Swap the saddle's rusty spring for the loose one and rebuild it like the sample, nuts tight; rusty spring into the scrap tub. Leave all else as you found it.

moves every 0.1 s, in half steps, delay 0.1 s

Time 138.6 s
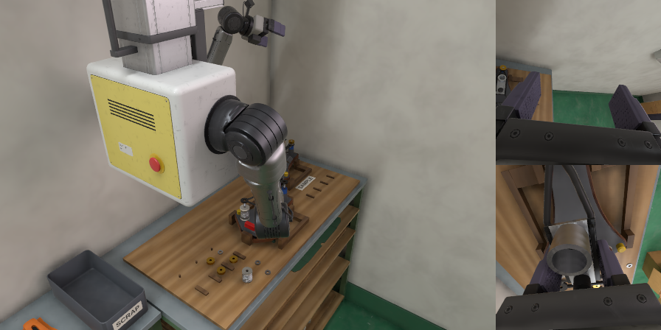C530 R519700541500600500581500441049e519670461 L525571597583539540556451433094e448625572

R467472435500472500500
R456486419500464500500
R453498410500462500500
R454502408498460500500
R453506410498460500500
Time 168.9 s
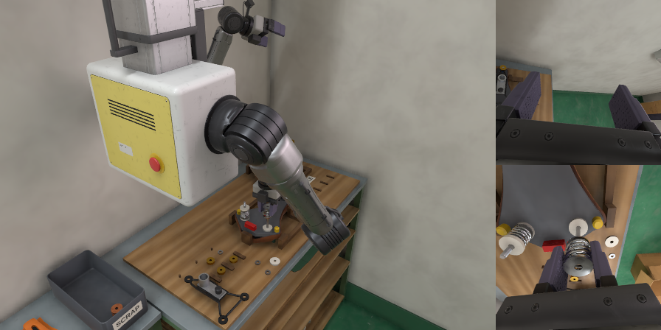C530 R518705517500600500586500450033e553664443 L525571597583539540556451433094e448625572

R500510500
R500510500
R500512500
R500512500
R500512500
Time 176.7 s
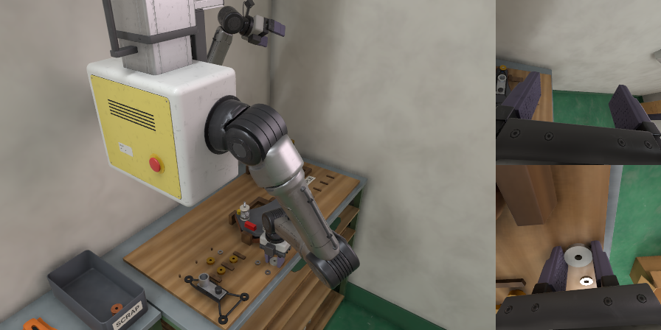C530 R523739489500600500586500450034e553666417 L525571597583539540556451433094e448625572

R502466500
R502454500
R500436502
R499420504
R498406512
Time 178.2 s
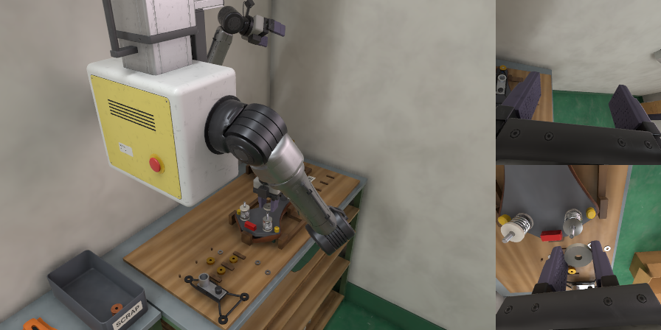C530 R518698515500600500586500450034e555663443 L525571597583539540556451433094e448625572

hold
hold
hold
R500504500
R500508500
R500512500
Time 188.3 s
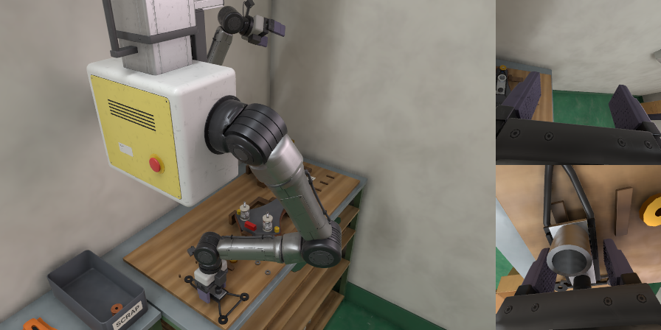C530 R473736452500600500559500581061e550668435 L525571597583539540556451433094e448625572

hold
hold
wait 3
R500486500
R500470500
R503448505500508500500
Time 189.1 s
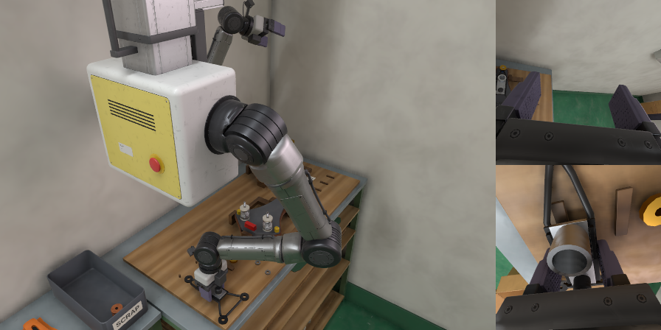C530 R473735452500600500559500581049e550668435 L525571597583539540556451433094e448625572

R506430511500518500500
R512416524500528500500
R520412538500534500500e518488503
R529418556500538500500e520486512
R535428567500540500500e520486516
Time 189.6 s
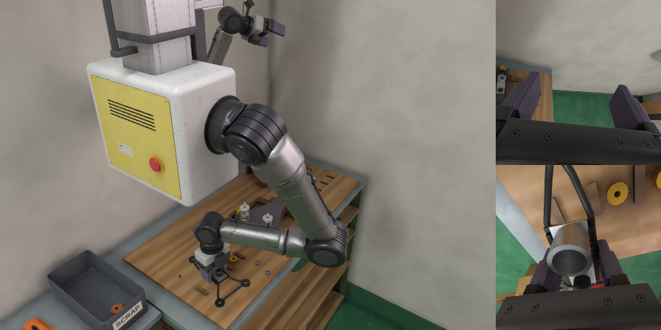C530 R475717457500600500572500569049e554666434 L525571597583539540556451433094e448625572

R539442576500540500500e517488519
R542450581500540500500e514488523
R546458585500540500500e514488525
R545464587500540500500e511486526
R547472590500538500500
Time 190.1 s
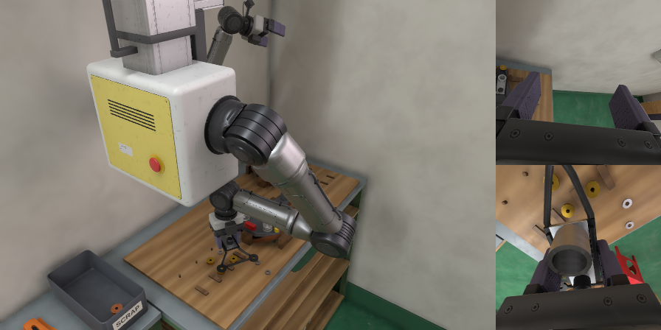C530 R486703476500600500592501539049e558662439 L525571597583539540556451433094e448625572

R546476592500538498500
R548480592500540498500
R546482592502540500500
R548484594502540500500
R548484592500538500500
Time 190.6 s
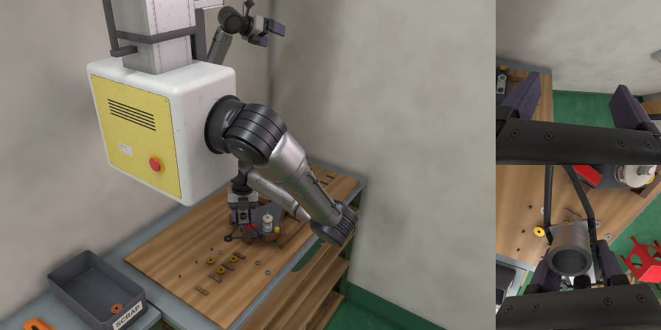C530 R498697500500600499600500504049e559660446 L525571597583539540556451433094e448625572

R548486592500538500500e496488544
R548488592502540498500e496486546
R548490594502540498500e491486547
R548494592500538500500
R545502587500538500500
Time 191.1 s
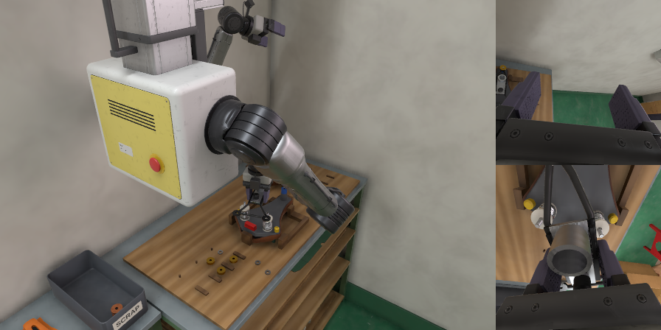C530 R510694524500600500595500469049e557657457 L525571597583539540556451433094e448625572

R541508578500538498500
R530518558500532498500
R520526538502524500500
R509524516502514500500
R503516505
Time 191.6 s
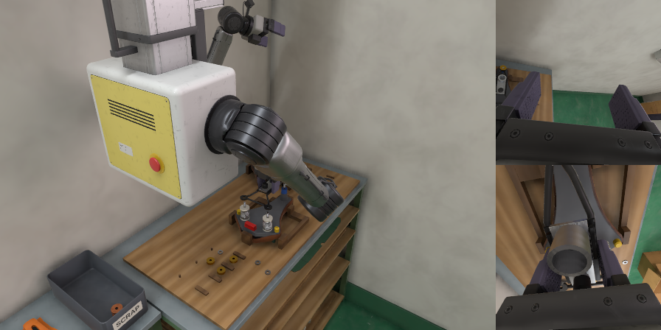C530 R519698541500600500582500443049e552655467 L525571597583539540556451433094e448625572

R500508500
R500506500
hold
hold
hold
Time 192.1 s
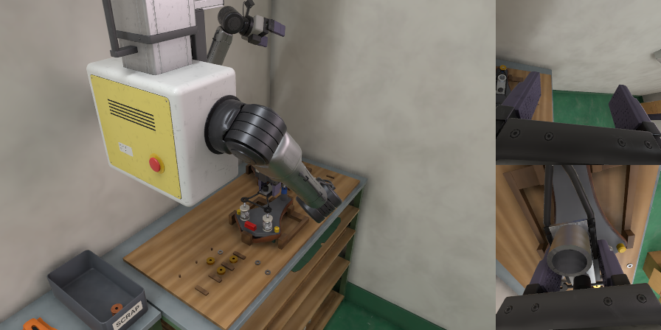C530 R520701542500600500581500441049e551656466 L525571597583539540556451433094e448625572

R500498500
R500502500
R500506500
R500508500
R500506500
R500504500
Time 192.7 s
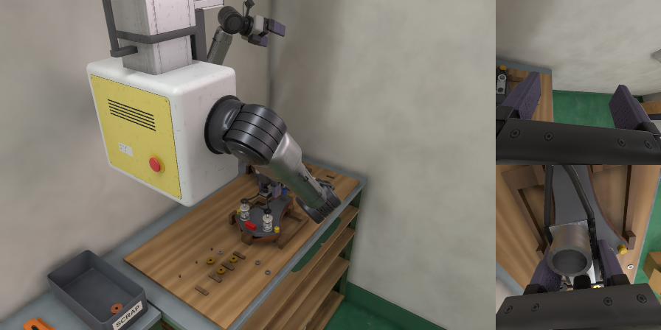C530 R520702542500600500581500441049e551657466 L525571597583539540556451433094e448625572

R500502500
R500506502
R500508502
R500510500
R500508500
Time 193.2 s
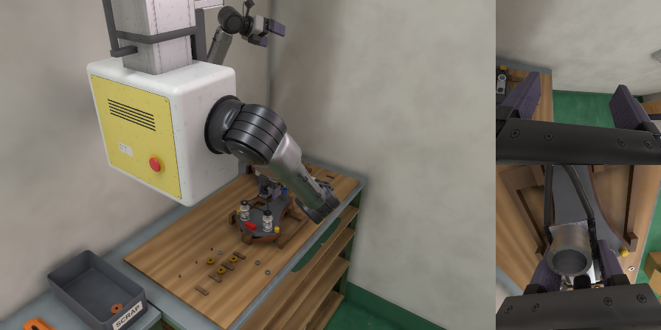C530 R519705542500600500581500441049e550657466 L525571597583539540556451433094e448625572

R500510500
R500510500
R500510500
R502508500
R500508500
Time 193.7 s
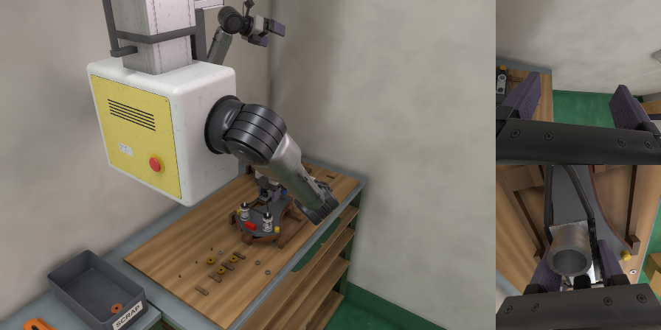C530 R519707542500600501581500441049e550658465 L525571597583539540556451433094e448625572

hold
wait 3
R502500500500500500511
hold
hold
R500500500
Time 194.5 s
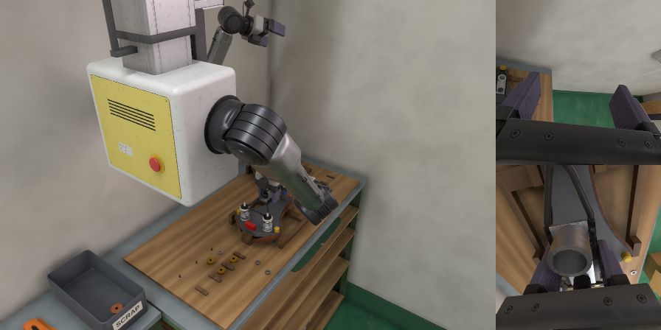C530 R520709542500600500581500441049e549658466 L525571597583539540556451433094e448625572

hold
hold
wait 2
R500484500
R500466500
R502440500e519484507
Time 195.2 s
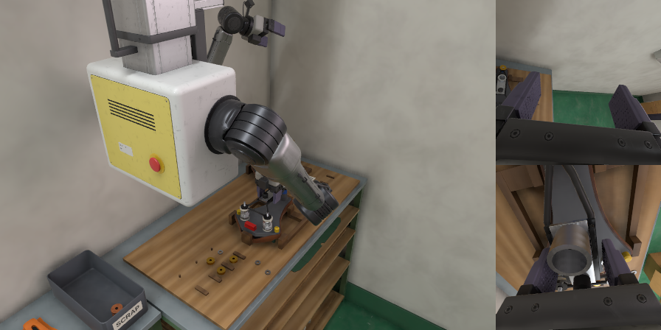C530 R519709542500600500581500441060e549658465 L525571597583539540556451433094e448625572

R501428496500498500470e523482508
R496438477500496500500
R488464451498492500500
R482492418498486500500
R480508399500480500500
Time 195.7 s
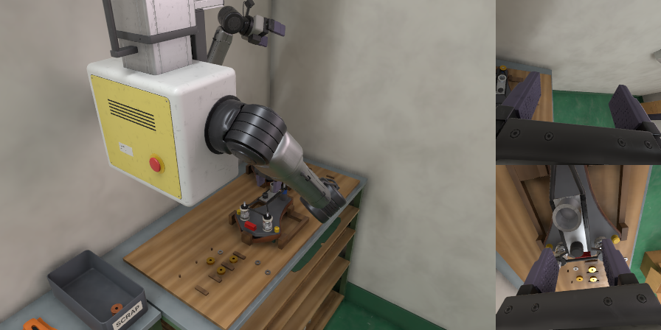C530 R519694537500600500582500443058e555656464 L525571597583539540556451433094e448625572

R478520386500478500500
R478526386500476500500
R477532390498476500500e523508419
R478540394498476500500e520504422
R481554401500478500500e513504425
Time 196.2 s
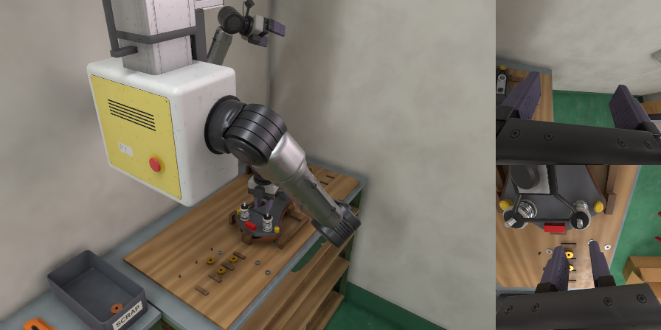C530 R513698509500600500592500460030e561660443 L525571597583539540556451433094e448625572

R482568409500478502500
R485582424498476502500
R488592441498476500500
R493592462500476500500
R496584477500478500500
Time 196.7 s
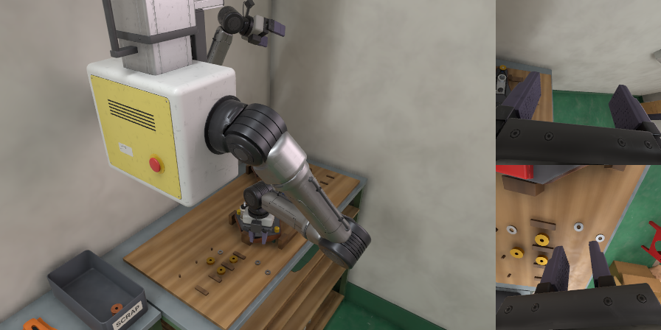C530 R509717488500600500598500480030e562661427 L525571597583539540556451433094e448625572

R499564492500482500500
R498542498500488500500
R500520500
hold
R500500500
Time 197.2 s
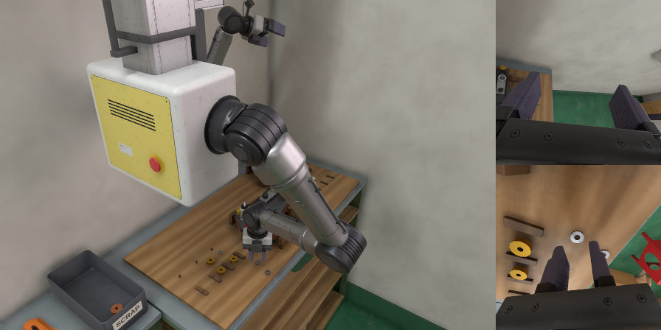C530 R508731485500600500600500494030e559663425 L525571597583539540556451433094e448625572

hold
R500502500
R500514500
R498526500
R498532498e493504505
R500528498
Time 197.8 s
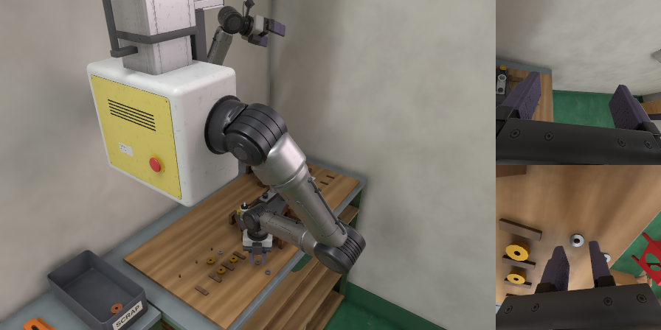C530 R508734485500600500600500493030e558663425 L525571597583539540556451433094e448625572

R502520500
R500512500
R500506500
hold
hold
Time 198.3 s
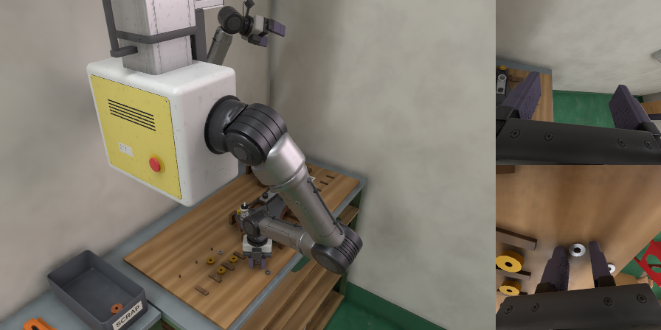C530 R508739485500600500600500493030e557664426 L525571597583539540556451433094e448625572

R500500500500500500482
hold
R500500500
hold
hold
hold
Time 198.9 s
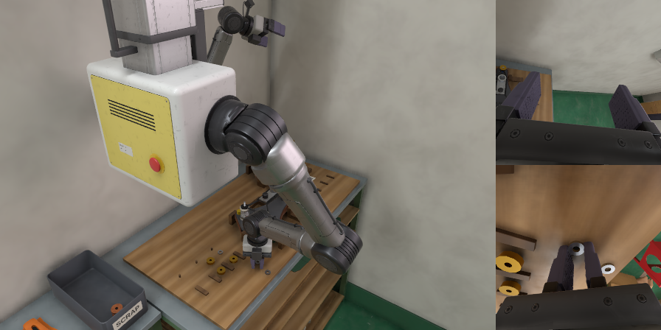C530 R508739485500600500600500493018e557664426 L525571597583539540556451433094e448625572

hold
R500500500500500500492
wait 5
R500488500
R500472500
R501450504500494500500
R503430509500488500500
R507410519500480500500
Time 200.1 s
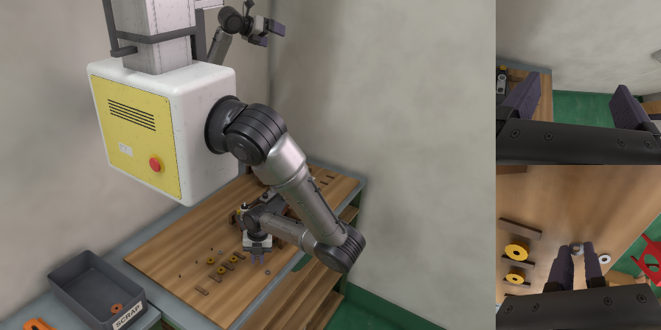C530 R508733485500600500600500495017e559663426 L525571597583539540556451433094e448625572

R513400531500472500500e540468536
R518402548500468500500e541464554
R523410563500466500500
R525422576500466500500
R530432581500466500500
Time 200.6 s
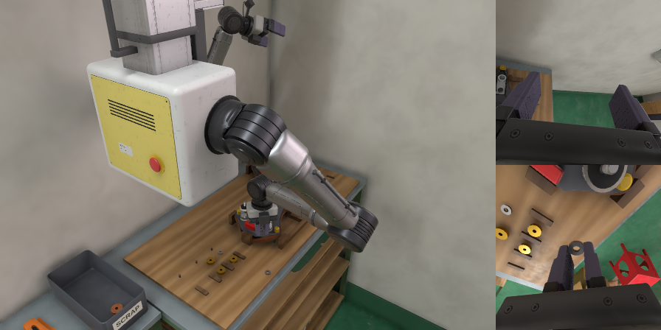C530 R513708496500600500598500522017e568655436 L525571597583539540556451433094e448626572

R528448580500468500500
R526466572500470500500
R518492548500476500500
R510510526500482500500
R504512509
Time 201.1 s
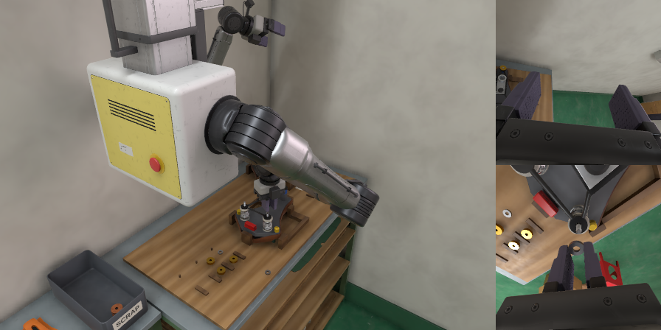C530 R519699513500600500589500546017e572647451 L525571597583539540556451433094e448625572

hold
hold
hold
R498502500
R498506500
R500510500
